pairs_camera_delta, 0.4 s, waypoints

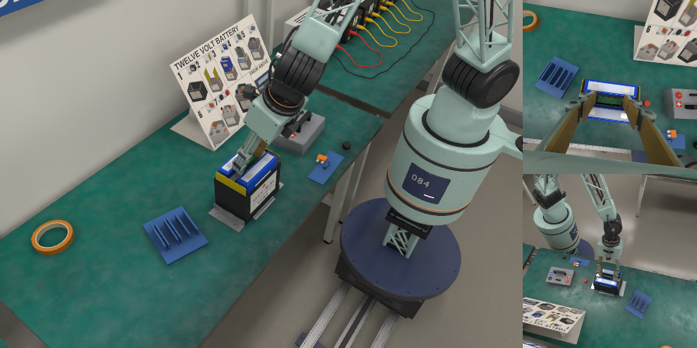R -32 -45 1097, -32 48 82, 59 -57 57, 69. Base. Camera 932, 3 -69 -72

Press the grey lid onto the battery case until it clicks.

position x=+2 y=-34 z=-35 rotation rx=+0.0 ry=-0.4 rz=+0.3
